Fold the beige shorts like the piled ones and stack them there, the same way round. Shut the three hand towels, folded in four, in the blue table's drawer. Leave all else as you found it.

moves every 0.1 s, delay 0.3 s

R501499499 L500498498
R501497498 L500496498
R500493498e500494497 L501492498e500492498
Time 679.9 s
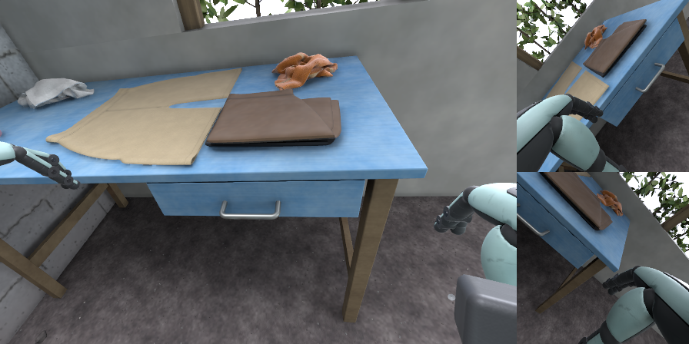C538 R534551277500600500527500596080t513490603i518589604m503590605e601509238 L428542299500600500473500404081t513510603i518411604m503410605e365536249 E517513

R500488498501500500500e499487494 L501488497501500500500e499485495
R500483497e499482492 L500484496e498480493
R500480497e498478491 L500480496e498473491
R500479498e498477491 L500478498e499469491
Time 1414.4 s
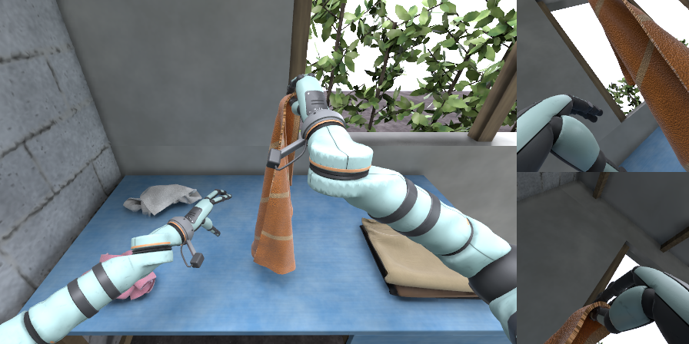C533 R515534368483533593503406534000t514537603i517546605m501545605e585576299 L475612371548568555475571434081t513511603i518410604m503409605e398602278 E500532

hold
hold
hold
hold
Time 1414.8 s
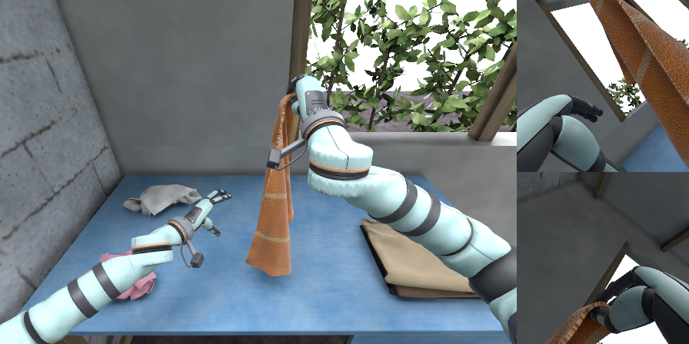C533 R515534368483533593503406534000t514537603i517546605m501545605e585576299 L475612371548568555475571434081t513511603i518410604m503409605e398602278 E500532

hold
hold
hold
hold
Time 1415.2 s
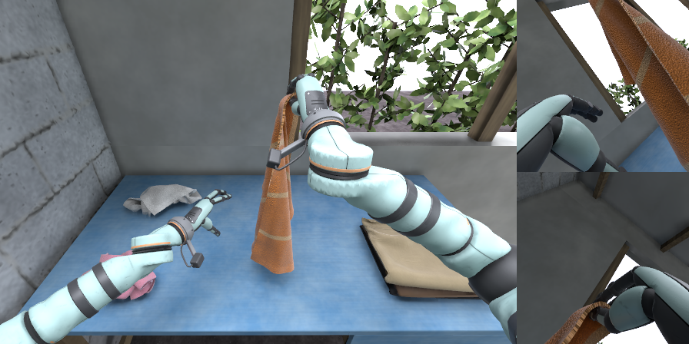C533 R515534368483533593503406534000t514537603i517546605m501545605e585576299 L475612371548568555475571434081t513511603i518410604m503409605e398602278 E500532

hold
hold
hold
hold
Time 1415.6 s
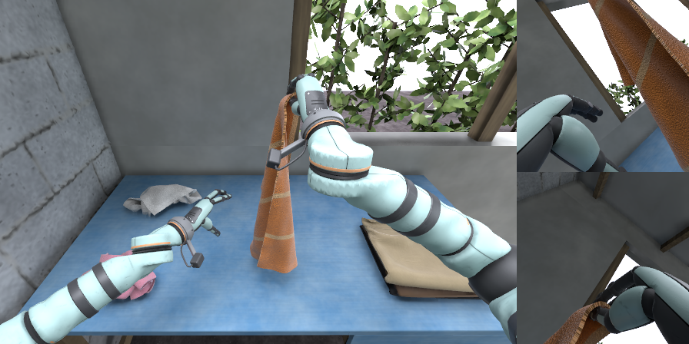C533 R515534368483533593503406534000t514537603i517546605m501545605e585576299 L475612371548568555475571434081t513511603i518410604m503409605e398602278 E500532

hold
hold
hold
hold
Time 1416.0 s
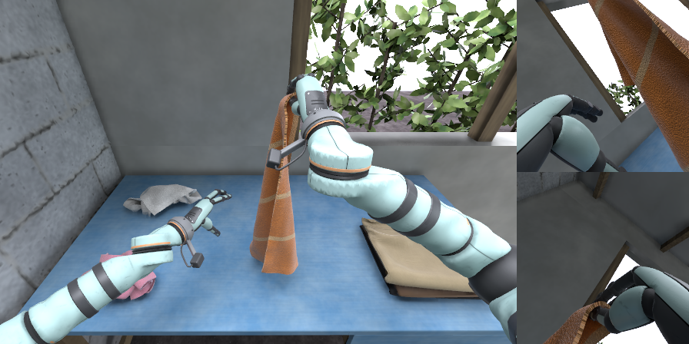C533 R515534368483533593503406534000t514537603i517546605m501545605e585576299 L475612371548568555475571434081t513511603i518410604m503409605e398602278 E500532

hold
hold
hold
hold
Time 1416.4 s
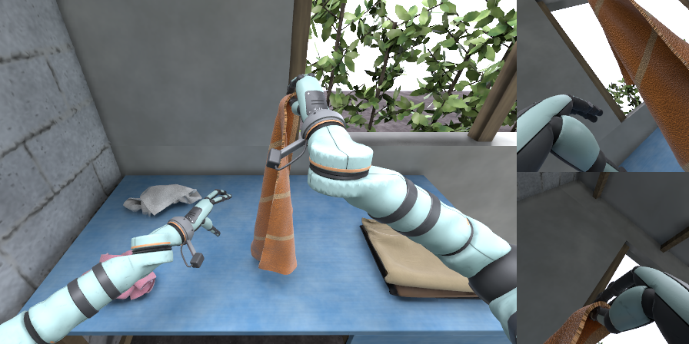C533 R515534368483533593503406534000t514537603i517546605m501545605e585576299 L475612371548568555475571434081t513511603i518410604m503409605e398602278 E500532

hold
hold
Lm500501500
Li500501500
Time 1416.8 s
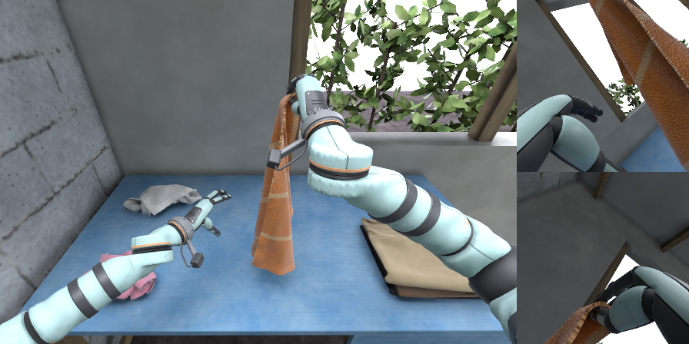C533 R515534368483533593503406534000t514537603i517546605m501545605e585576299 L475612371548568555475571434081t513511603i518410604m503409605e398602278 E500532

Lt500499500
Lt500499500
hold
hold
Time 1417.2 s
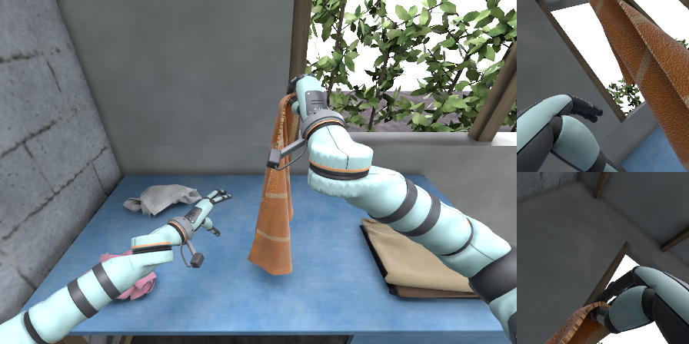C533 R515534368483533593503406534000t514537603i517546605m501545605e585576299 L475612371548568555475571434081t513511603i518411604m503410605e398602278 E500532

hold
L499500498498500497500t500497501i500502501m500503500
L497502496495500494500t500498501m500502500
L495505494493499492500m500502500
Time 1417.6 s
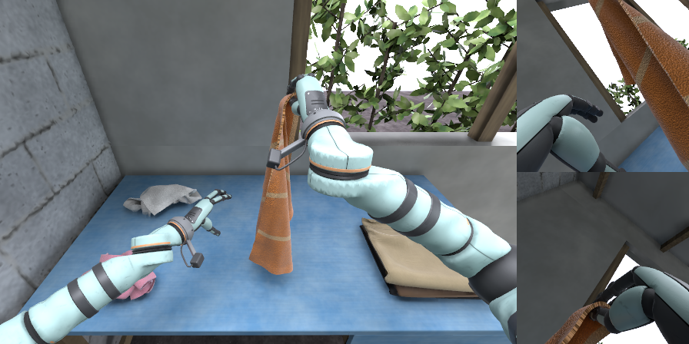C533 R515534368483533593503406534000t514537603i517546605m501545605e585576299 L475612371548568555475571434081t513510603i518411604m503410605e398602278 E500532

L494507493491499489500t500499501i500502501m500502500
L494507493490499487500
L495508492490499488500t500497500i500503500m500503500
L496509492490499488500t500491502i500507501m500503500
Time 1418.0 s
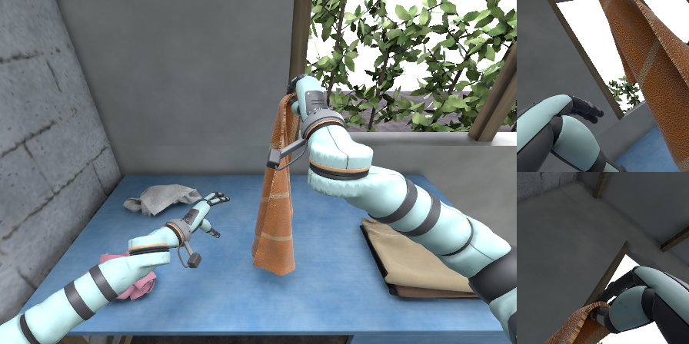C533 R515534368483533593503406534000t514537603i517546605m501545605e585576299 L474615369555568549483567427081t513509604i518413605m503412605e396602276 E500532

L497509492490499488500t500497500i500501500
L498510492490499488500t500495501i500502500m500502500
L498510492491499488500t500488501i500507501m500505500
L499510492491499487500t500497500i500502500m500502500
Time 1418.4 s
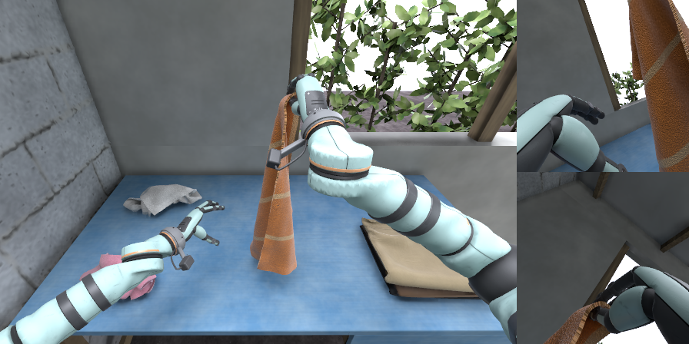C533 R515534368483533593503406534000t514537603i517546605m501545605e585576299 L472619366567563539496556417074t513504605i518418606m504416605e395604272 E500532

L499511492490499487500t500487500i500508501m500506500
L500511491490499488500t500504499i500498499m500502500
L500512491490499488500t500492500i500506500m500506500
L502512491490499488500t500508499i500497499m500499500
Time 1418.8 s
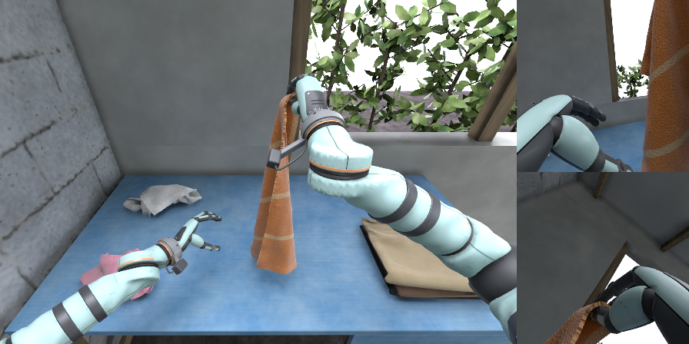C533 R515534368483533593503406534000t514537603i517546605m501545605e585576300 L471624363578554531507543410063t513496606i518422606m504419605e394606269 E500532

L503512491490499488500t500504499i500499499m500501500
L504514491490499488500t500506499m500499500
L506514491490499488500t500501499i500501499m500501500
L507514491490499488500t500494500i500504500m500503500
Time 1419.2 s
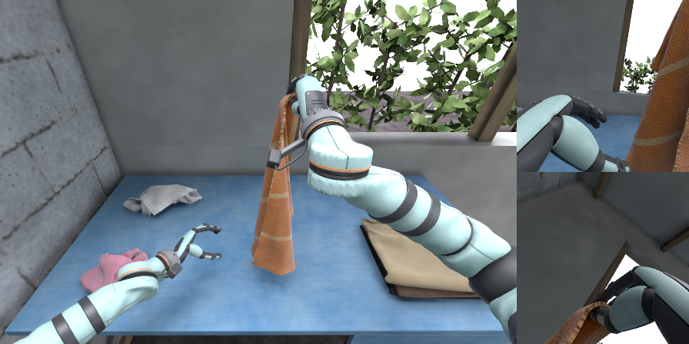C533 R515534368483533593503406534000t514537603i517546605m501545605e585576300 L472629359586544525514526404059t513495605i518424606m504423605e395608267 E500532

L508513491491499488500t500499500i500501500m500501500
L507511493493500491500m500501500
L504507495495500495500
hold
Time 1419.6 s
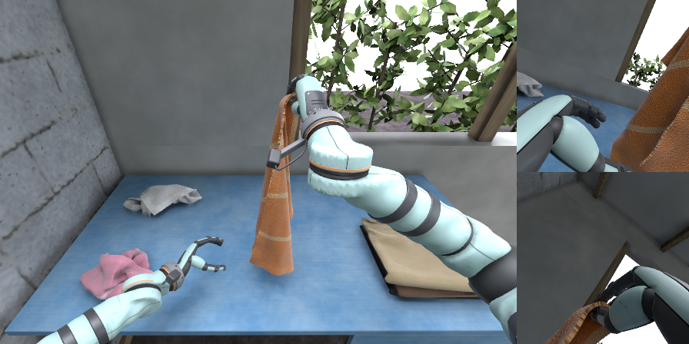C533 R515534368483533593503406534000t514537603i517546605m501545605e585576300 L474636355593530520519507402059t513496604i518425605m504424605e397610266 E500532

L501499498500500499500
hold
hold
hold
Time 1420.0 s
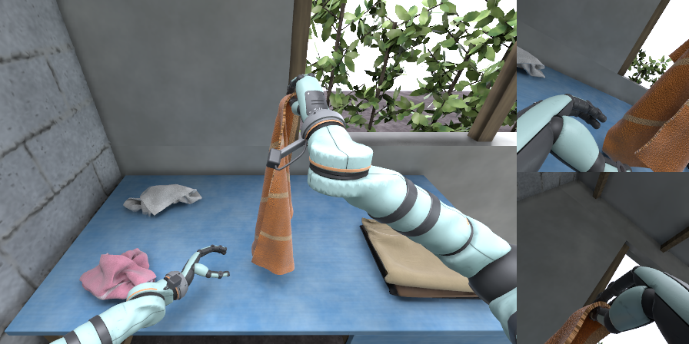C533 R515534368483533593503406534000t514537603i517546605m501545605e585576299 L476639354595525519519500402060t513497605i518424605m504424605e397610266 E500532

hold
hold
hold
hold
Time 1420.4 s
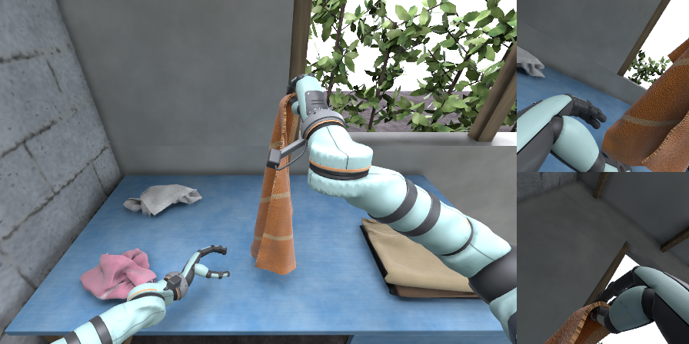C533 R515534368483533593503406534000t514537603i517546605m501545605e585576300 L476639354595524519519500402060t513497605i518424605m504424605e397610266 E500532

hold
hold
hold
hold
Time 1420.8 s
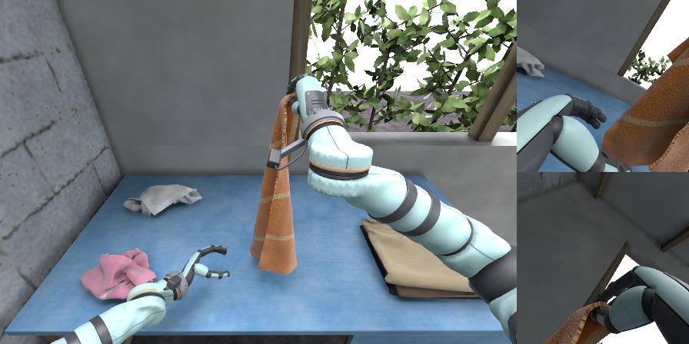C533 R515534368483533593503406534000t514537603i517546605m501545605e585576300 L476639354595524519519500402060t513497605i518424605m504424605e397610266 E500532

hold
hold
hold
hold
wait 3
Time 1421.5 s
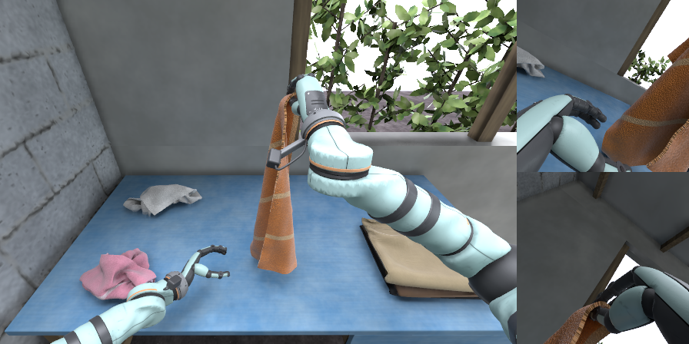C533 R515534368483533593503406534000t514537603i517546605m501545605e585576300 L476639354595524519519500402060t513497605i518424605m504424605e397610266 E500532

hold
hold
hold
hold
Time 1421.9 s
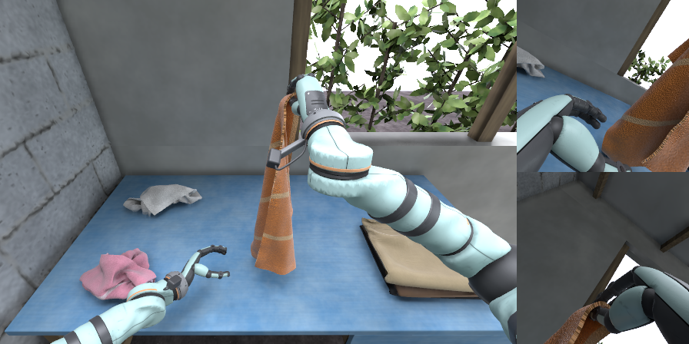C533 R515534368483533593503406534000t514537603i517546605m501545605e585576300 L476639354595524519519500402060t513497605i518424605m504424605e397610266 E500532

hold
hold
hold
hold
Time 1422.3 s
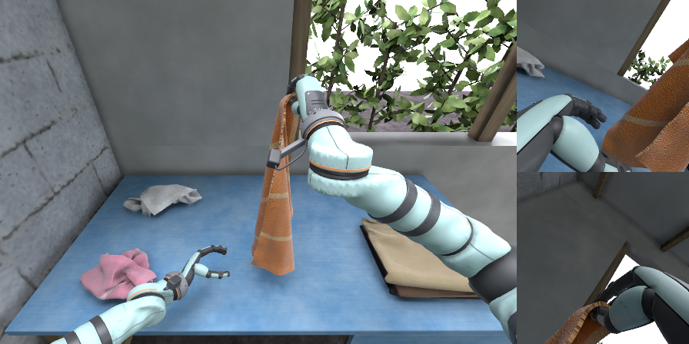C533 R515534368483533593503406534000t514537603i517546605m501545605e585576300 L476639354595524519519500402060t513497605i518424605m504424605e397610266 E500532

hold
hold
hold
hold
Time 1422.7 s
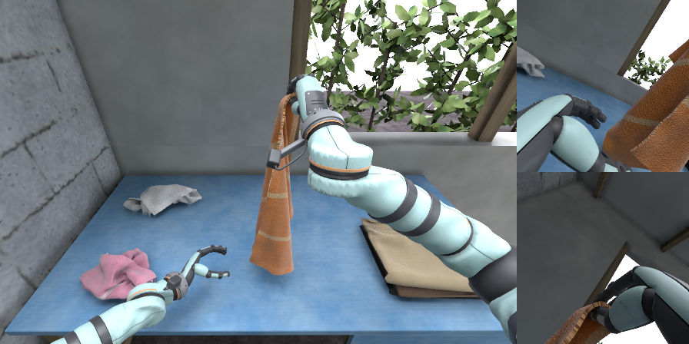C533 R515534368483533593503406534000t514537603i517546605m501545605e585576300 L476639354595524519519500402060t513497605i518424605m504424605e397610266 E500532

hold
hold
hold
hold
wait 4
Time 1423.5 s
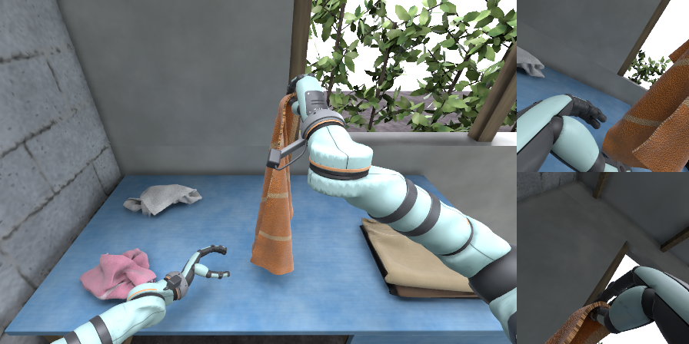C533 R515534368483533593503406534000t514537603i517546605m501545605e585576300 L476639354595524519519500402060t513497605i518424605m504424605e397610266 E500532

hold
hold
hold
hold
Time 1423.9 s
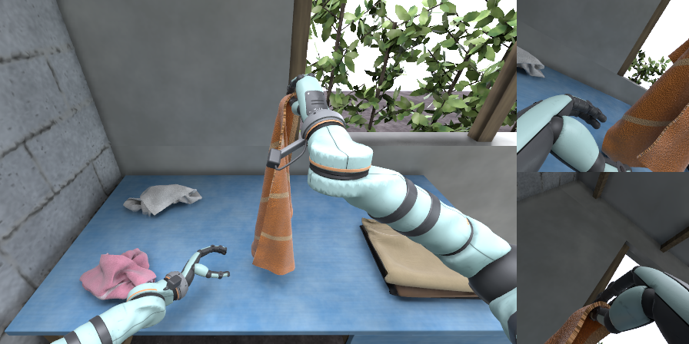C533 R515534368483533593503406534000t514537603i517546605m501545605e585576300 L476639354595524519519500402060t513497605i518424605m504424605e397610266 E500532

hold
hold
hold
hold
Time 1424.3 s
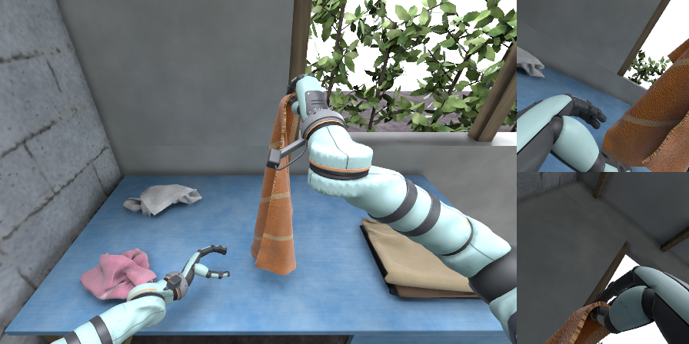C533 R515534368483533593503406534000t514537603i517546605m501545605e585576300 L476639354595524519519500402060t513497605i518424605m504424605e397610266 E500532

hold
L501498499
L506498499500501500500
L513498498500503499500t500499500i500502500
L519498498500505498500i500501500m500501500
L524497498500506497500t500499500i500501500m500501500
